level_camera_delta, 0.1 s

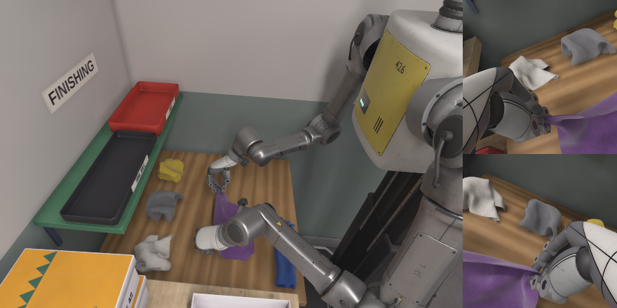R -13 778 666, 6 96 -26, -99 10 13, 0, tips 18 45 132, 24 60 134, 6 60 134, -11 56 131. L -30 777 442, 10 96 25, 99 -10 -3, 0, tips 18 -46 134, 27 -53 136, 6 -50 135, -11 -52 131. Base. Camera 885, 3 66 75, 100 -4 0

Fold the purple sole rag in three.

R500501500t500510496i499492497m501498499r500501500 L498501501t502481492i496511495m500505498
